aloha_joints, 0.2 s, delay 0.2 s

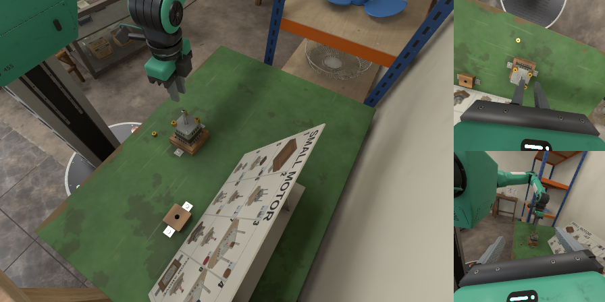R joints -26 49 44 133 -37 75 -82, 323 -309 329, 14 99 -7, 90 -10 42, 110. L joints 112 33 -117 121 -81 69 -89, 463 115 173, 0 1 -100, -15 99 1, 20. Torso joints 637. Base. Camera 795 -176 617, -27 42 -87, 84 54 0
[1.946, 0.580, -2.040, 2.115, -1.422, 1.202, -1.559, 0.18, -0.457, 0.849, 0.765, 2.313, -0.644, 1.313, -1.427, 1.00, 0.637, 0.000, 0.000, 0.000]

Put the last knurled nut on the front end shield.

[1.946, 0.516, -2.069, 2.151, -1.444, 1.149, -0.953, 0.31, -0.457, 0.848, 0.764, 2.313, -0.645, 1.314, -1.429, 1.00, 0.638, 0.000, 0.000, 0.000]
